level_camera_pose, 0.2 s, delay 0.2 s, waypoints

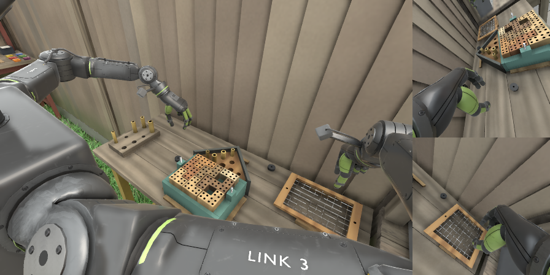R 357 404 365, 0 100 -1, 47 1 88, 24, tips 15 20 124, 15 74 126, 6 44 74, -10 40 66, -22 39 59. L -111 459 694, 1 100 -1, -97 2 24, 41, tips 15 -19 124, 24 -75 125, 6 -75 125, -10 -40 66, -21 -40 59. Base. Camera 593, 1 60 80, 100 -1 0
R589601341500600499547501588024t500500500i500500500m500500500r500500500l500500500 L472615424501600499403502524041t500500500i500500500m500500500r500500500l500500500 B500500500

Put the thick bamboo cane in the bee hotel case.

Rr500501499l501500499 L450615439501600499403501523042i500499500m500501500r500501500l500501501
